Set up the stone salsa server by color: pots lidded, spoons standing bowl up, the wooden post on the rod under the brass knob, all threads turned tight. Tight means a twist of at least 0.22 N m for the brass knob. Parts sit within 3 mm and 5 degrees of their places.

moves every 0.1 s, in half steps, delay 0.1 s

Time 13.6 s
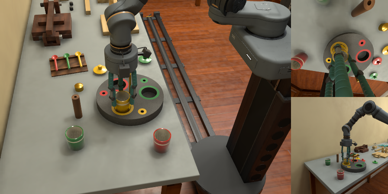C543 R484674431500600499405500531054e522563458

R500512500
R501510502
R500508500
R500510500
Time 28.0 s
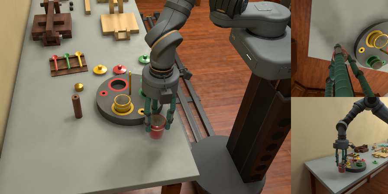C543 R511669404501600499405501532054e538558442

R442444570
R440448571
R438452572
R436454573
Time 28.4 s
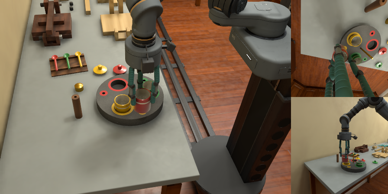C543 R499656419501600499405501532054e536552455

R437456574
R435456575503500501500
R439464578
R442478581
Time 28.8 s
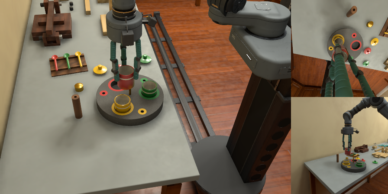C543 R485646435501600499405501531054e531551465

R454510582
R470540579
R490570566
R509586549
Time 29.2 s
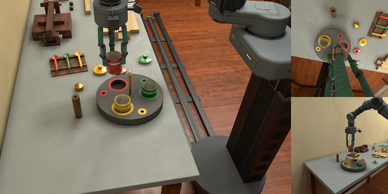C543 R475647452501600500405501531054e526553474

R517586532
R515576524
R509556516
R504534509
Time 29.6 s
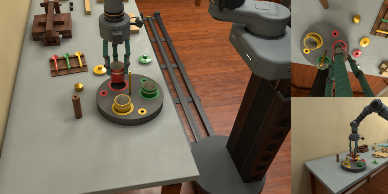C543 R477666461500600500405500531054e522557478

R503516503
hold
R500498500
hold
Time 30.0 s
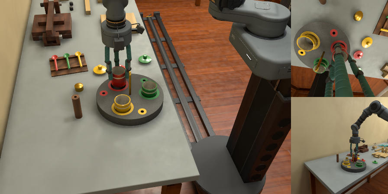C543 R478670462500600500405500532054e520559478

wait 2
R500500500
R497502499
R497506499498500501500
R497508499
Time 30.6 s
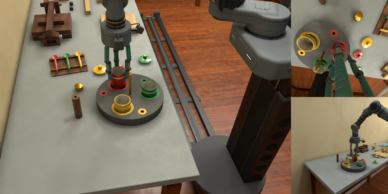C543 R477671462500600500405500532054e520559478

R500510500
R500510500
R500510500
R500510500
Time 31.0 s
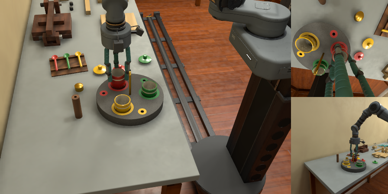C543 R477673462500600499405500532054e519560478

R500510500
R500510500
R500510500
R500510500
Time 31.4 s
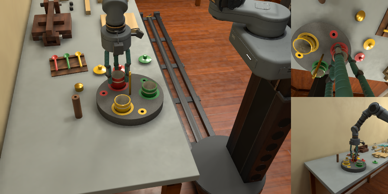C543 R477675462500600499405500532054e518562478

R500510500
R500510500
R501510502
hold
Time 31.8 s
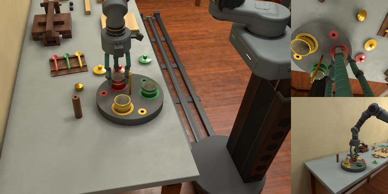C543 R477678462500600499405500532054e517563477

R500502500
hold
hold
R500500500500500500516
hold
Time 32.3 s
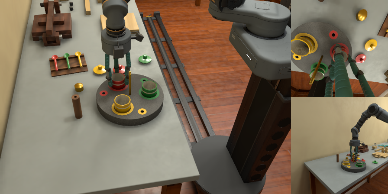C543 R477678462500600499405500532054e517563477

hold
hold
hold
hold
